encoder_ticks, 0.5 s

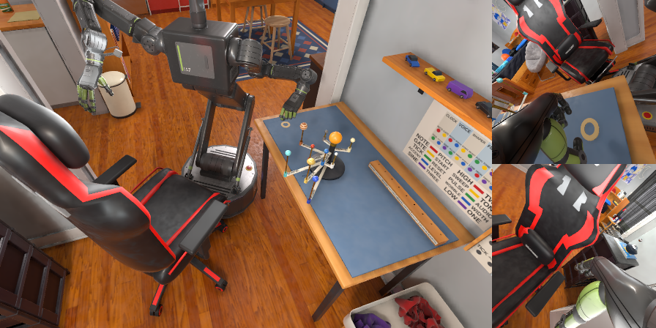R joints -1 120 8 136 83 -50 61, 379 -291 989, 0 0 -100, 100 0 0, 96, tips 15 -12 123, 21 106 124, 4 106 125, -13 107 122, -28 104 102. L joints -52 -9 86 123 91 -103 -88, -33 405 756, 1 1 -100, -89 46 -1, 30, tips 16 -16 107, 16 -78 107, 6 -43 74, -10 -40 66, -22 -39 60. Torso joints 339. Base. Camera 1065 530 1604, -64 -21 -74, -30 95 -1
2037,3418,2143,3597,2993,1478,2746,96,15,-12,123,21,106,124,4,106,125,-13,107,122,-28,104,102,1457,1948,3031,3444,3085,879,1048,30,16,-16,107,16,-78,107,6,-43,74,-10,-40,66,-22,-39,60,339,0,0,2048

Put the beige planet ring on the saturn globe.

2037,3418,2144,3597,2995,1478,2745,96,15,-12,123,21,106,124,4,106,125,-13,107,122,-28,104,102,1420,1936,2948,3425,3062,945,994,30,16,-15,107,16,-78,107,6,-43,74,-10,-40,66,-21,-39,59,339,0,0,2048
